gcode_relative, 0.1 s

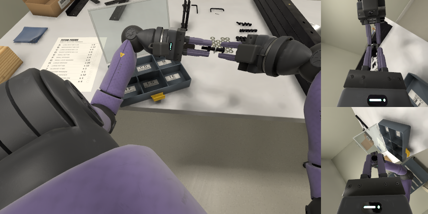R 427 192 165, 6 90 -43, -44 -36 -82, 14. L 399 230 163, 63 -77 -1, -29 -22 -93, 13. Camera 110 56 404, 34 41 -85, 76 -65 0

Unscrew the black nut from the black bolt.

T1 G91 G1 X0.0 Y0.0 Z0.0 A0.0 B0.0 C0.0 S0.0
T2 G91 G1 X0.0 Y0.0 Z-0.8 A-7.6 B9.4 C-0.7 S3.7
